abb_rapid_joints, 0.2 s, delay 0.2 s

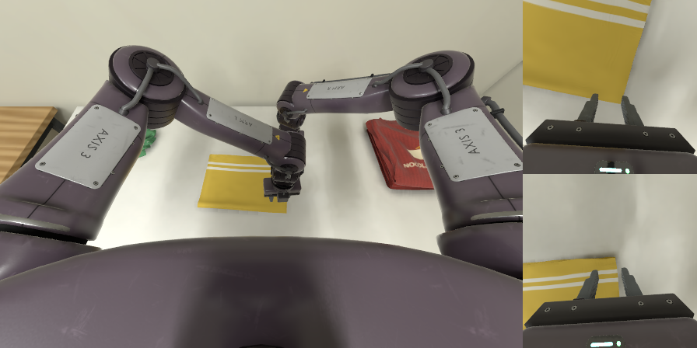R joints 89 10 -128 66 -54 13 -24, 556 -92 867, 1 1 -100, -8 -100 -1, 42. L joints 90 -7 -125 89 -56 1 10, 369 -62 867, 0 1 -100, 7 -100 -1, 42. Torso joints 824. Base. Head 0 62. Camera 122 -1 1515, 47 0 -88, 0 -100 0
T_ROB_R: MoveAbsJ [89.2,9.5,-127.6,65.9,-53.7,13.0,-24.3], vmax, fine, tool0;
T_ROB_R: g_MoveTo 41.7;
T_ROB_L: MoveAbsJ [90.5,-7.1,-124.8,89.2,-55.6,0.6,10.5], vmax, fine, tool0;
T_ROB_L: g_MoveTo 42.0;
Set_torso [823.7];
Set_base [0.0,0.0,0.0];
Set_head [0.1,61.9];

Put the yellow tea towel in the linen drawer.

T_ROB_R: MoveAbsJ [87.9,10.0,-125.7,65.3,-55.2,12.1,-29.8], vmax, fine, tool0;
T_ROB_L: MoveAbsJ [88.7,-9.7,-124.2,86.3,-56.1,0.5,6.6], vmax, fine, tool0;
Set_torso [821.3];
Set_base [0.0,-0.2,0.0];
